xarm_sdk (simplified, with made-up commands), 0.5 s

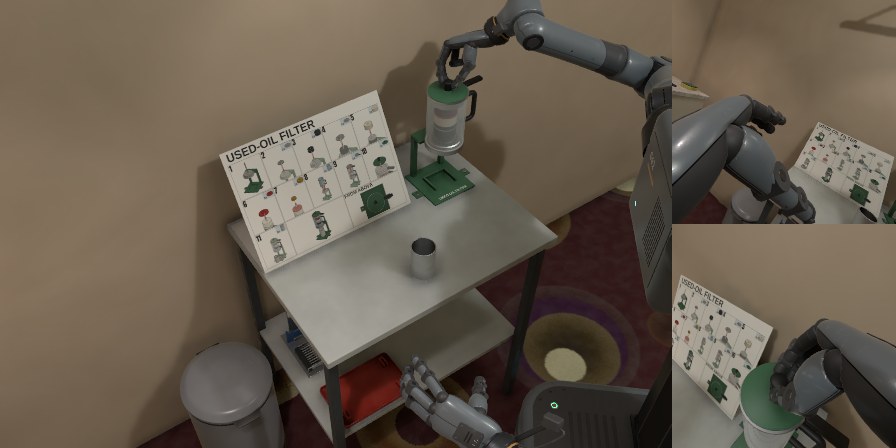R 490 -457 1048, 27 38 -88, 86 -51 5, 13, tips 16 30 123, 25 61 125, 6 57 124, -14 43 56. L 455 295 991, 23 -92 -31, -92 -10 -38, 96, tips 17 13 122, 29 -106 123, 6 -107 125, -18 -107 121. Base. Camera 478 924 1978, 15 -69 -71, -99 -16 -6
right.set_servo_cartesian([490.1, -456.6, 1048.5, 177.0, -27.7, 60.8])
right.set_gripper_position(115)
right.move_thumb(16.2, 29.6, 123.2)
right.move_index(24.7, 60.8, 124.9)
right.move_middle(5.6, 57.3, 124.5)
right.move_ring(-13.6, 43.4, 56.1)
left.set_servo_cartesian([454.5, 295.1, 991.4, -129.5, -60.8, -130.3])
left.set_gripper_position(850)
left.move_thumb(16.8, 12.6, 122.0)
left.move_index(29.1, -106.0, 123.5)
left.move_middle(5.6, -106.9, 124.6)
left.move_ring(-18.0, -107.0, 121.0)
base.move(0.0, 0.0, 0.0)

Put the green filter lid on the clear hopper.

right.set_servo_cartesian([490.2, -456.6, 1047.8, 177.2, -27.8, 60.7])
right.set_gripper_position(177)
right.move_thumb(16.3, 26.4, 123.5)
right.move_index(24.8, 64.0, 125.0)
right.move_middle(5.6, 61.3, 124.4)
right.move_ring(-13.4, 42.8, 56.3)
left.set_servo_cartesian([454.7, 295.0, 991.4, -129.5, -60.9, -130.2])
base.move(-0.1, 0.0, 0.0)
